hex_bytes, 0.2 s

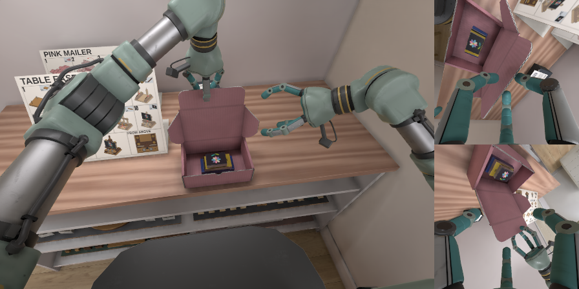R 146 364 415, -76 57 32, -65 -71 -27, 102, tips 0 -59 147, 51 29 147, -51 29 147. L -35 340 507, -3 97 25, -92 -13 36, 33, tips 0 25 147, 21 -12 146, -21 -13 146. Base. Head -8 49. Camera 1403, 0 75 66, 100 0 0

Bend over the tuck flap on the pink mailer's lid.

80080080080080080047F8008008008008008008008008008097F982E800800800D298007BF8037C881B7FE82A81C7FE800800800800800
